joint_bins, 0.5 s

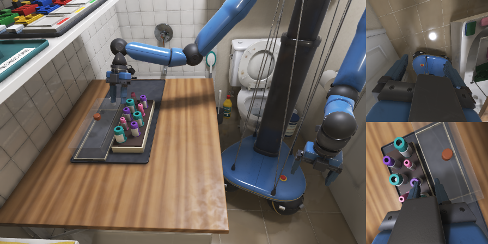R joints 54 37 72 28 -95 -61, 519 -643 136, 49 11 -86, 22 -98 0, 38. L joints -9 15 98 0 -113 9, 510 150 55, 0 0 -100, 0 -100 0, 94. Torso joints 668. Camera 1078 -10 683, -66 -37 -66, -46 89 -4

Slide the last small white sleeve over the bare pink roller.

136 121 138 107 150 185 103 128 128 128 128 128 128 255 128
